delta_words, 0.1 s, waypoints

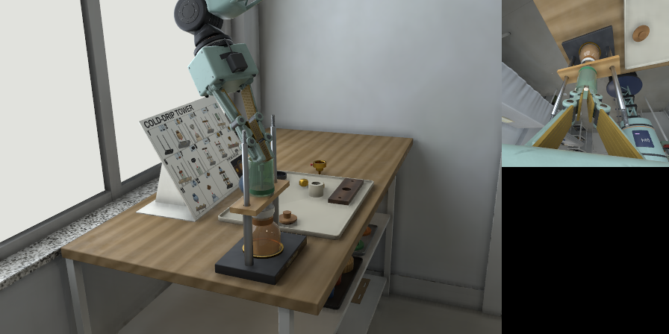R 11 297 1018, 38 81 -44, 76 0 65, 11. Camera 546, -1 31 95, 100 3 0

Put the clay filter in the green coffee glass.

R right 1 tipaway 0 close 4
